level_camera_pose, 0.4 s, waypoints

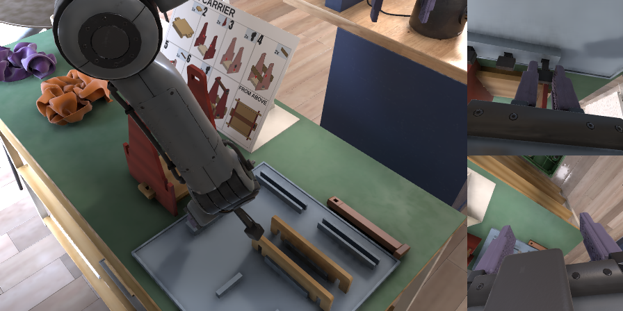R 355 446 883, 0 100 0, 100 0 -4, 94. L -69 710 544, -33 88 35, -73 0 -68, 23. Base. Camera 1628, 0 70 71, 100 0 0
R589611471500600500600500496094 L483677386467588535427500432023 B500500500

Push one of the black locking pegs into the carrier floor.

L483674386467588535426500432000
